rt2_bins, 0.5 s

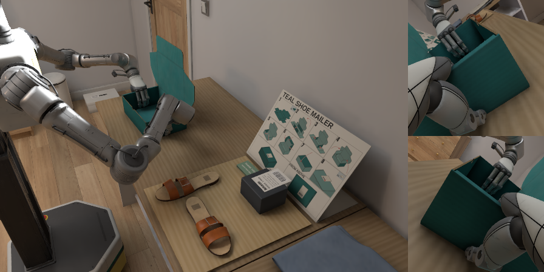R 557 -112 21, -2 24 -97, -8 97 24, 6, tips 17 39 133, 25 60 134, 7 61 134, -11 62 131. L 531 174 21, 2 -21 -98, -9 97 -22, 7, tips 17 -41 132, 25 -64 134, 6 -65 134, -11 -65 131. Base. Camera 163 -1292 857, 37 73 -57, 89 -45 0

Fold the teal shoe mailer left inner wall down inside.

0 129 127 152 127 128 129 225 127 121 129 129 134 129 128 133 129 128 134 129 129 126 156 122 127 128 224 127 132 128 128 123 128 128 123 128 128 124 128 128 128 128
